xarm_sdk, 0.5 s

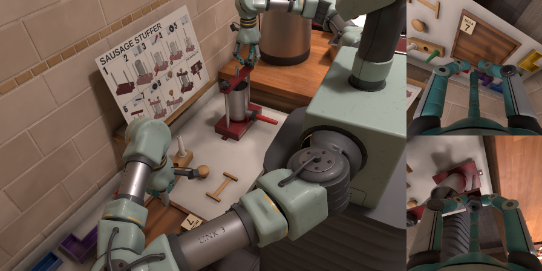R 483 -434 264, 0 1 -100, -79 -61 0, 27, tips 0 -22 146, 19 10 145, -18 11 146. L 409 257 257, 13 -8 -99, -77 62 -15, 17, tips 0 17 146, 14 -9 146, -14 -8 146. Base. Camera 1 602 921, 43 -60 -68, -85 -51 -10
right.set_servo_cartesian([483.4, -433.9, 264.0, -179.8, 0.3, -52.2])
right.set_gripper_position(162)
right.move_thumb(0.0, -21.9, 145.6)
right.move_index(18.7, 10.3, 145.5)
right.move_middle(-18.5, 10.7, 145.6)
left.set_servo_cartesian([408.8, 257.2, 256.8, -171.6, 1.1, -128.7])
left.set_gripper_position(101)
left.move_thumb(0.0, 16.6, 146.5)
left.move_index(14.1, -8.5, 146.2)
left.move_middle(-14.0, -8.5, 146.4)
base.move(0.0, 0.0, 0.0)

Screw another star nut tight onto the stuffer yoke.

right.set_servo_cartesian([482.8, -433.3, 261.3, -179.8, 0.2, -62.2])
right.set_gripper_position(75)
right.move_thumb(0.0, -2.3, 135.7)
right.move_index(-4.4, -3.3, 131.5)
right.move_middle(4.7, -4.0, 131.6)
left.set_servo_cartesian([408.8, 257.1, 256.8, -171.6, 1.0, -128.7])
left.set_gripper_position(100)
left.move_thumb(0.0, 15.8, 146.5)
left.move_index(13.8, -8.2, 146.5)
left.move_middle(-13.7, -8.1, 146.7)
